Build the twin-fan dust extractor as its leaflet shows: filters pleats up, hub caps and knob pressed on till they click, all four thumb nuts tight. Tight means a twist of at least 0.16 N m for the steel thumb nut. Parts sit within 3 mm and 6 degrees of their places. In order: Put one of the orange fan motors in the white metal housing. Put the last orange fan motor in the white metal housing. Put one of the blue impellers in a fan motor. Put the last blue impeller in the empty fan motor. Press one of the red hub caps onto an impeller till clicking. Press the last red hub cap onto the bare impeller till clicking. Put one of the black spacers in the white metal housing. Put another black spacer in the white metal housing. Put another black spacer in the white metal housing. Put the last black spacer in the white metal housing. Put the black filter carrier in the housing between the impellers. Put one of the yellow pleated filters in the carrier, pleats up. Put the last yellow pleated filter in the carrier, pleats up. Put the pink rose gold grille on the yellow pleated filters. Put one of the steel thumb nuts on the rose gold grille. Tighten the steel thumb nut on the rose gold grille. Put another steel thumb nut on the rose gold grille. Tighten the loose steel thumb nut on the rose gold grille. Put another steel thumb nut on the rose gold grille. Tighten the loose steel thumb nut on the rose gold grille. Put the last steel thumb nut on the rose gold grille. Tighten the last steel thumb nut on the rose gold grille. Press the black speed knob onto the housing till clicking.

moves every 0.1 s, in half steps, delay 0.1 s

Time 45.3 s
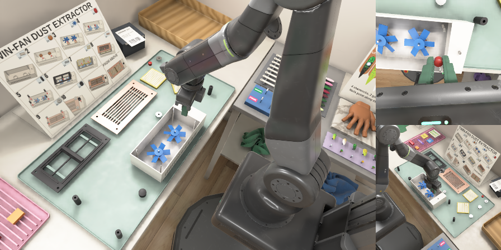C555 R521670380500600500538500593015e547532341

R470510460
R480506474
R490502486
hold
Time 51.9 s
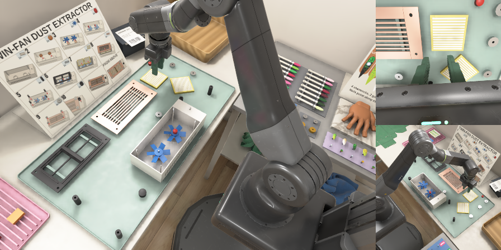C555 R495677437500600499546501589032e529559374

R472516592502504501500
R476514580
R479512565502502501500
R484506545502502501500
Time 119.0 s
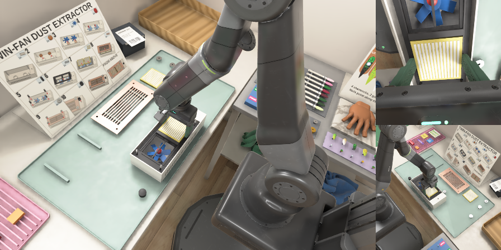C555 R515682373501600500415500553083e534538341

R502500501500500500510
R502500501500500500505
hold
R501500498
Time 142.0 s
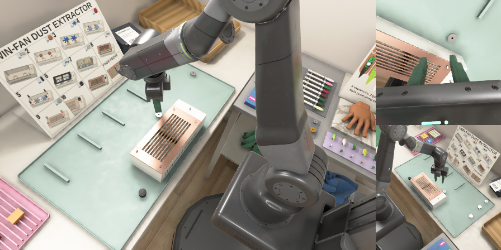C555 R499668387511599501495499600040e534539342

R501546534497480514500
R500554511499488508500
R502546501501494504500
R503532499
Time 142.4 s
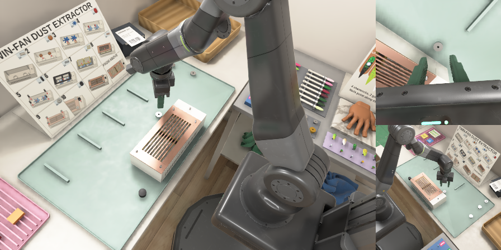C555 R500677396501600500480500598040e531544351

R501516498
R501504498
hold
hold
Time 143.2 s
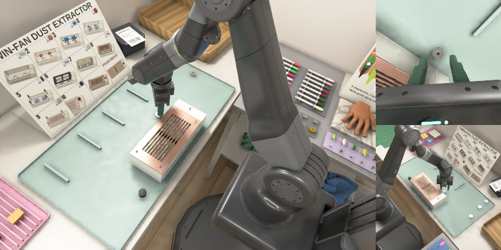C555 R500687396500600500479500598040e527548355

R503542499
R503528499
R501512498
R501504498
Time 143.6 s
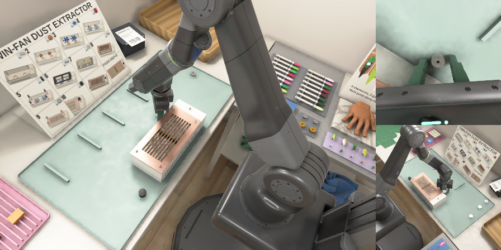C555 R500696395500600500479500598040e522554359

hold
R502498501500500500469
hold
R501498498
hold
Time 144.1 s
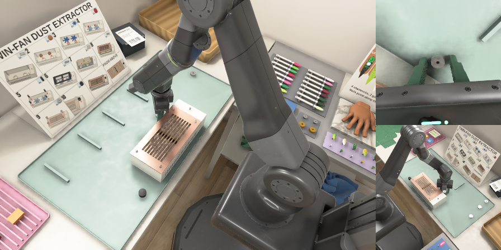C555 R500696396500600500479500598040e521555359

hold
hold
hold
hold
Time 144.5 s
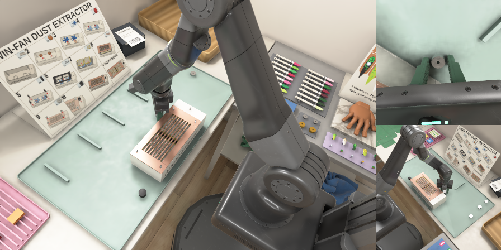C555 R500696395500600500479500598024e521555359

hold
hold
R500478500
R500456500
R503430499
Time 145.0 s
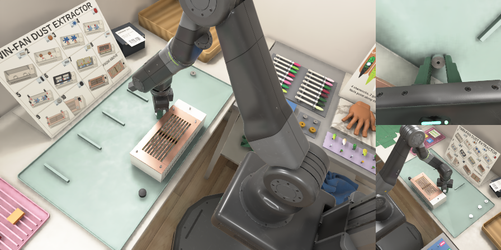C555 R499693396500600500479500598024e522554358

R503416499
R501416498
R499426496500498500500
R498440489500486500500
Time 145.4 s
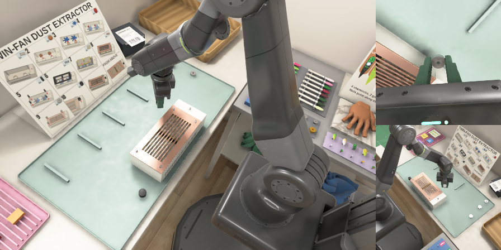C555 R500676395500600500479500598024e531544351

R495454479500474500500
R493470466500468500500
R490480456500466500500
R488490451500464500500
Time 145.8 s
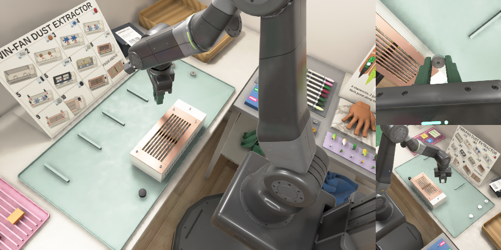C555 R498667390500600500460500592024e537538345

R488496449498464499500
R488500449498466499500
R486500450500466500500
R487500448500466500500
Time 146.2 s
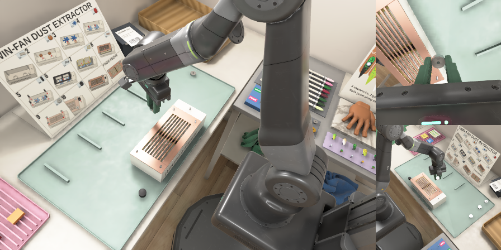C555 R495666379500600500438500578024e537536339

R487498448500466500500
R488498451499466502500
R488500451499466502500
R488500451500466500500
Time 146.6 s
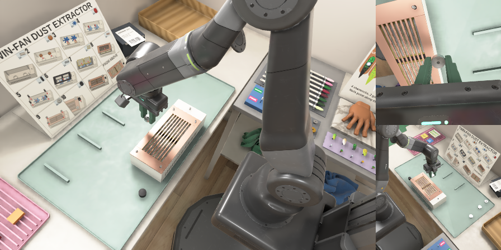C555 R492666368500600500419500559024e536535333

R488498449500464500500
R488498449500464500500
R486498450500466500500
R486500450500466500500
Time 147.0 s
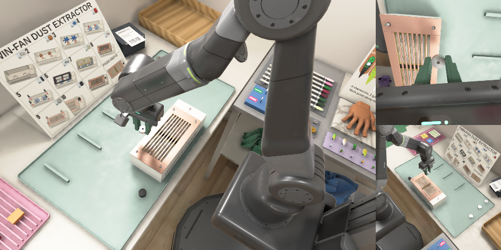C555 R489667357500600501407500536024e535534327

R488500451499466502500
R491498459497466501500
R494498470498468499500
R495500483500480500500
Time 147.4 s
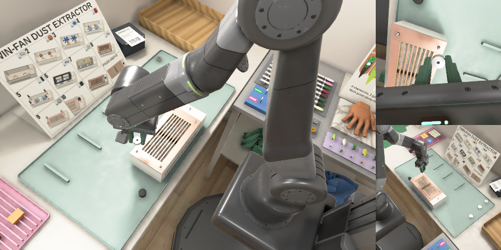C555 R486667348500600500401500510024e535534322

R500500494
hold
hold
R502512501
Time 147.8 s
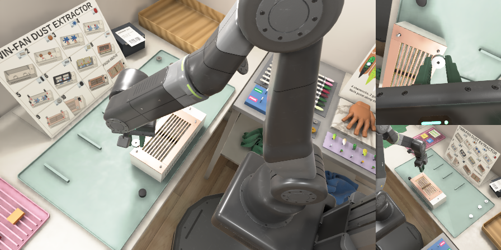C555 R485667347500600501400500505024e535534321

R502528501
R502538501
R502538501
R502530501
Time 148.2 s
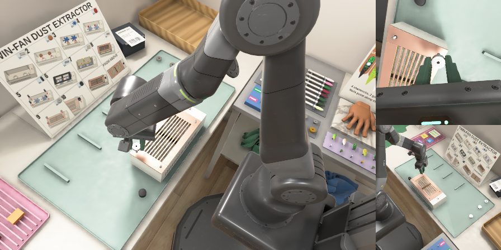C555 R485673347500600500400500505024e530536322

R502520501
R502510501
hold
hold
R502502501500546500500
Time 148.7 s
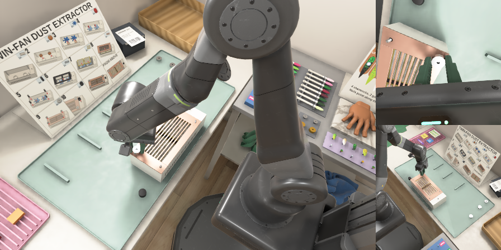C555 R485677347500600500400500505024e526539323

R502502501500592500500
R502502501500610500500
R500502500500610500500
R500502500500610500500
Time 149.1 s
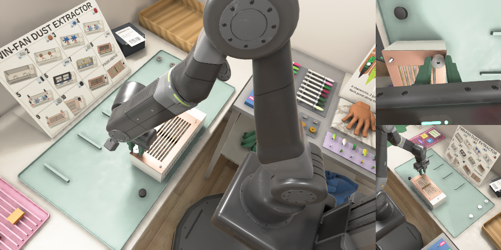C555 R485677347500600500417500555024e526539323

R500502500499612502500
R500500500499612502500
R500500500500612500500
R500500500500612500500
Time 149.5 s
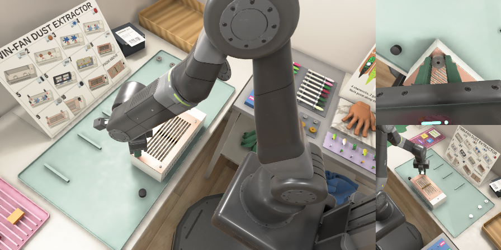C555 R485677347500600500484500599024e526539323

R499500502502612501500
R499500502502612501500
R499500502499612502500
R501500503499612502500
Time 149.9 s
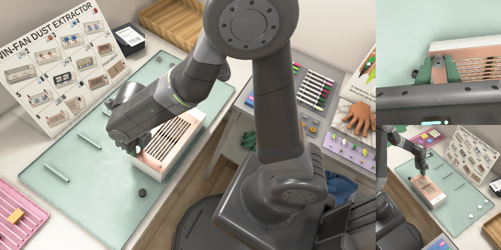C555 R485677346500600500563500578024e526539323

R501500503502610501500
R501500503502610501500
R501500503500612500500
R501500503500612500500
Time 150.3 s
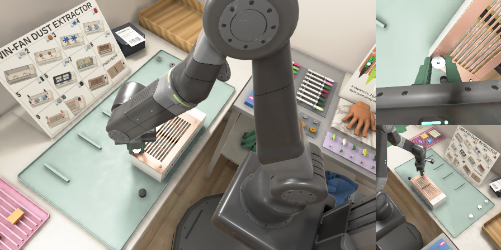C555 R485677346500600500600500507024e526539323

R501500503502612501500
R501500503502612501500
R501500503502612501500
R501500503500612500500
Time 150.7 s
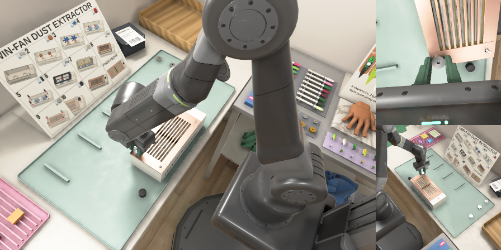C555 R485677346500600500572500430024e526539323

R502500501502604501511
R504500501502566501500
hold
hold
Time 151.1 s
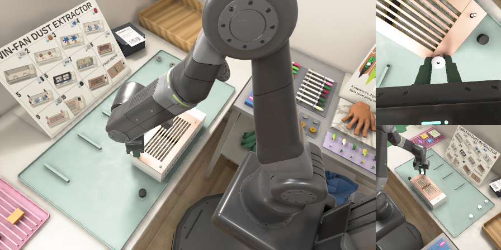C555 R485677346500600500511500401024e526539323

hold
hold
R500498500500454500500
R500498500500408500500
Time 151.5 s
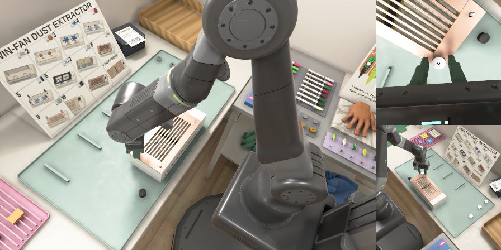C555 R485677347500600501513501401035e526539323

R502500501500392500500
R503500499500392500500
R503498499500392500500
R502498501498392499500
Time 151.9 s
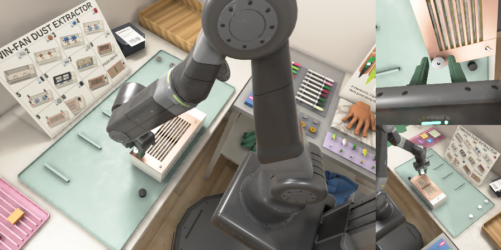C555 R485677347500600501581500441035e526539323

R502498501498392499500
R502500501500392500500
R503500499500390500500
R503498499500390500500
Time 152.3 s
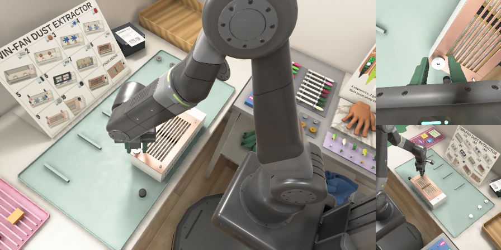C555 R485677347500600500598500519035e526539323

R500498500500392500500
R502498501500392500500
R502500501500392500500
R502500501500392500500
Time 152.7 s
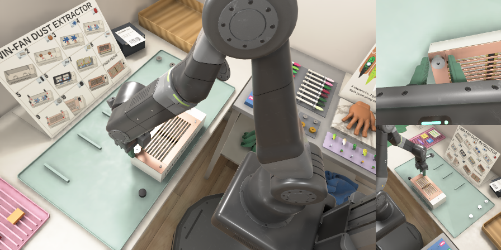C555 R485677347500600500553500585035e526539323

R503498499500390500500
R503498499500390500500
R502498501500392500500
R502500501500392500500
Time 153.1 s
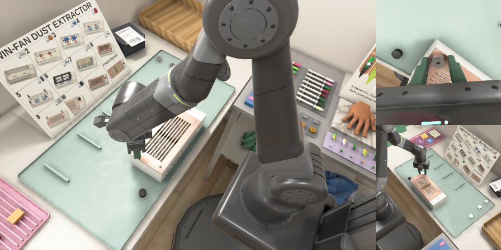C555 R485677347500600500473500596035e526539323

R502500501500392500500
R503498499500392500500
R501498498502390501500
R500498500502390501500
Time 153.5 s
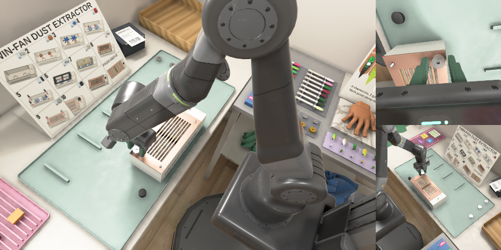C555 R485677347500600500411500547035e526539323

R502500501500392500500
R502500501500392500500
R502498501500392500500
R503498499500390500500
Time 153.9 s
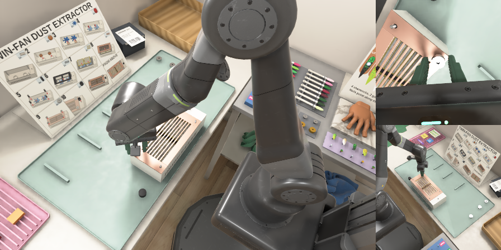C555 R485677347500600500406500467035e526539323

R503498499500390500500
R502498501500400500500
R502500501500438500500
R502500501500478500500
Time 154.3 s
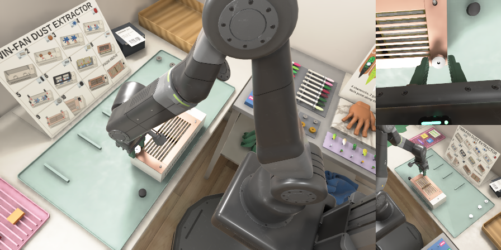C555 R485677347500600500454500411035e526539323

R503498499500496500500
R503498499500500500474
hold
hold
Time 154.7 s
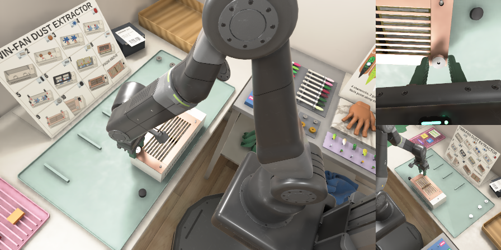C555 R485677347500600500458500409035e526539323

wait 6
R504498501
hold
hold
R504498501500546500500
R504498501500592500500
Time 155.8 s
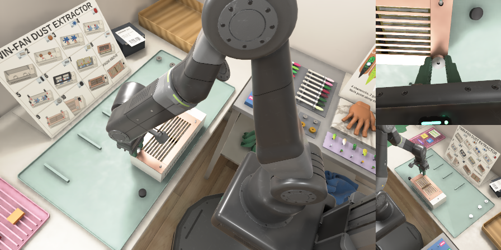C555 R485677347500600500458500409023e526539323

R504498501500608500500
R504498501500610500500
R504498501502610501500
R504498501502610501500
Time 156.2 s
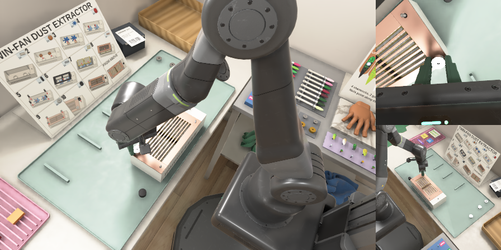C555 R485677347500600500408500461023e526539323

R504498499500610500500
R504498501500610500500
R504498501500610500500
R504498501500612500500
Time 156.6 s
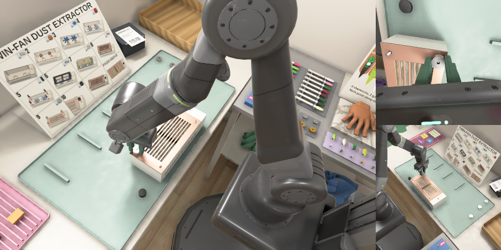C555 R485677347500600500409500541022e526539323

R502498501500612500500
R502498501500610500500
R502498501499610502500
R502498501501608503500
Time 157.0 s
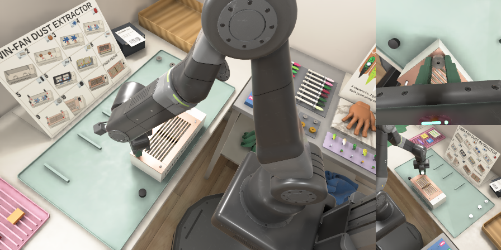C555 R485677347500600500469500595022e526539323

R502498501500608500500
R502498501500610500500
R502498501500610500500
R504498501500608500500
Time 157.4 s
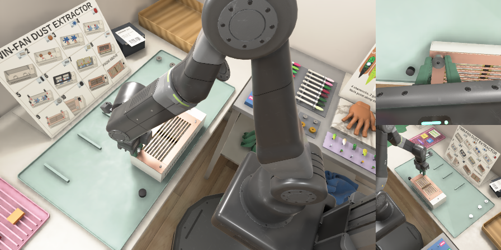C555 R485677346500600500549500587022e526539323

R503498503502608501500
R503498503502610501500
R504498501500610500500
R504498501500608500500
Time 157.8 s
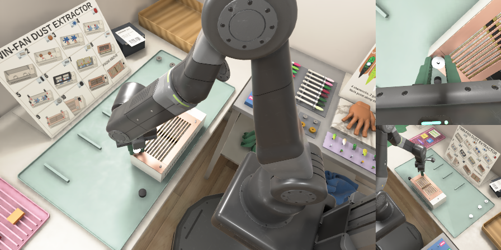C555 R485677346500600500597500524022e526539323

R504498501500608500500
R504498501500610500500
R504498501500610500500
R504498501500608500500
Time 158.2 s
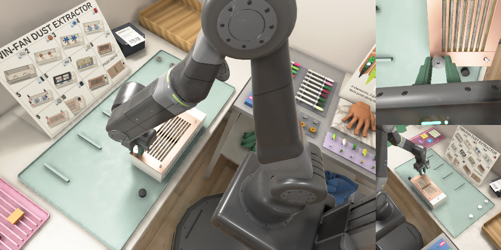C555 R485677346500600500583500445022e526539323

R504498501500608500500
R504498501500602500513
R504498501500564500500
hold
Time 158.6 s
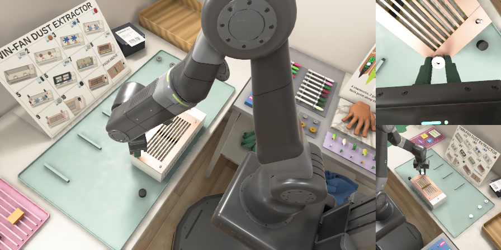C555 R485677347500600500518500402022e526539323

hold
R504498501500500500500
hold
hold
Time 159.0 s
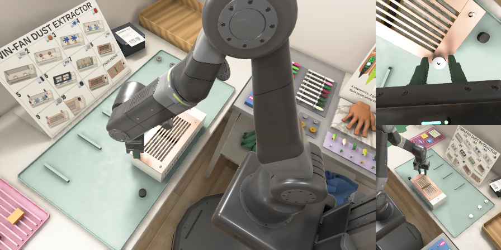C555 R485677347500600500508500400035e526539323

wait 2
R503498499500454500500
R503498499500408500500
R502498501500392500500
R502498501500392500500
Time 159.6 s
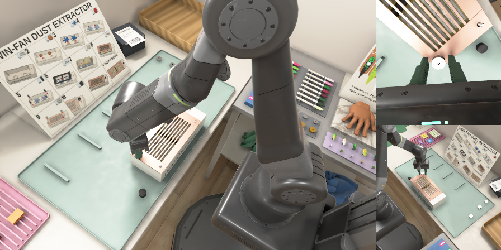C555 R486677347500600500541500409035e526539323

R502500501500392500500
R501500498500392500500
R501498498500390500500
R502498501500390500500
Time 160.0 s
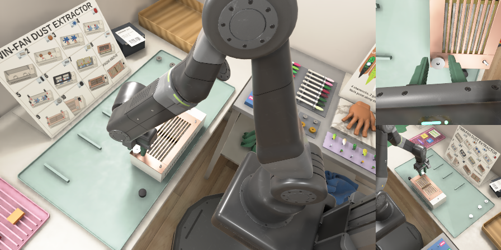C555 R485677347500600500595500468035e526539323

R502498501500392500500
R502500501500392500500
R503500499500392500500
R503498499500392500500
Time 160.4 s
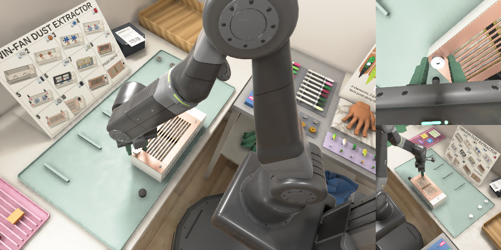C555 R485677347500600500588500547035e526539323

R502498501500390500500
R502498501500390500500
R502500501501392498500
R502498501501392498500
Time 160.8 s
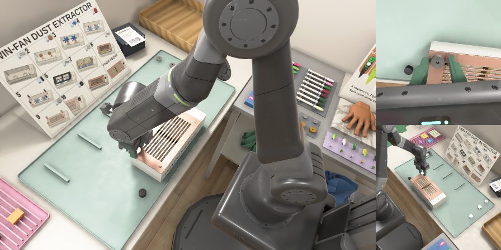C555 R485677347500600500525500597035e526539323

R503498499500392500500
R503498499500392500500
R502500501500390500500
R500500500500390500500
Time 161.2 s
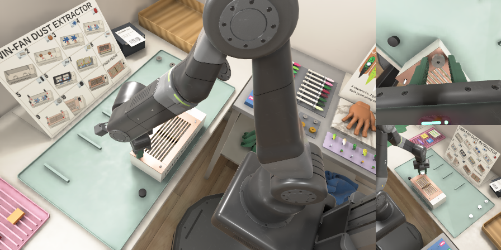C555 R486677347500600500446500584035e526539323

R502498501500392500500
R503498499500392500500
R503498499500392500500
R502500501500392500500
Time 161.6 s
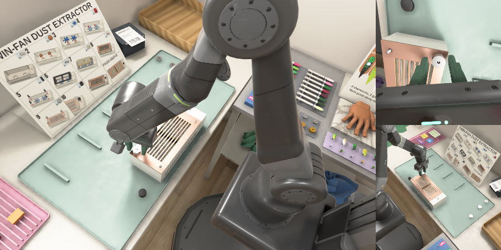C555 R485677347500600500402500518035e526539323

R502500501500390500500
R502498501500390500500
R503498499500392500500
R503498499500400500500
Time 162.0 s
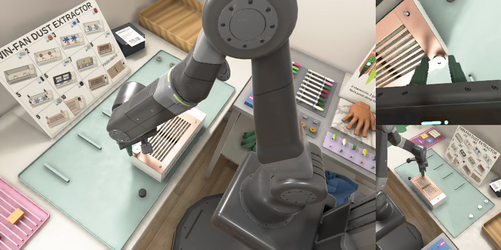C555 R485677347500600500420500440035e526539323

R500500500500436500500
hold
hold
R503498499500500500474
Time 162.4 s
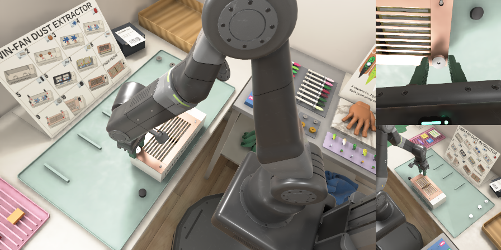C555 R485677347500600501458501409035e526539323

hold
hold
hold
hold
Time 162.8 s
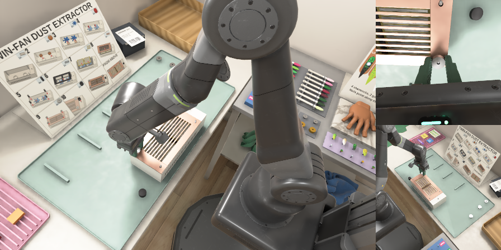C555 R485677347500600500458501409023e526539323

hold
R502498501500546500500
R502498501499592502500
R504498501499608502500
R504498501500608500500
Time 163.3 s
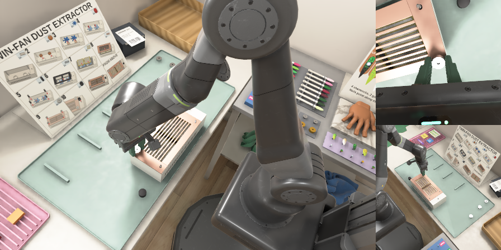C555 R485677347500600500423500436023e526539323

R504498501500608500500
R504498501500610500500
R504498501500610500500
R504498501500608500500
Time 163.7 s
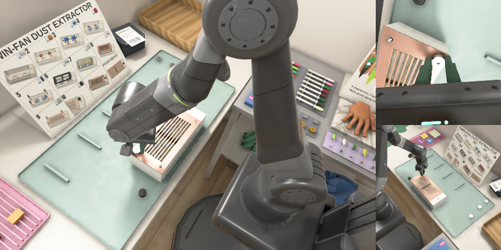C555 R485677347500600500401500513022e526539323

R504498501500608500500
R504498501500610500500
R504498501500610500500
R504498501500608500500
